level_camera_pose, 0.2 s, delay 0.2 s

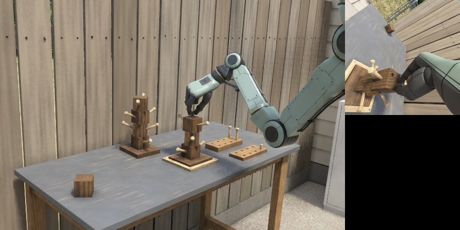R 101 354 1497, -22 90 36, -91 -5 -42, 0, tips 20 43 149, 22 70 150, 8 54 78, -13 51 69. Camera 569, 1 24 97, 100 -4 0
R525588624478590536409495458000t500500500i500500500m500500500r500500500

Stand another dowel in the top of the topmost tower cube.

R525588624478590536409495458005t500496500i499504500r500501499
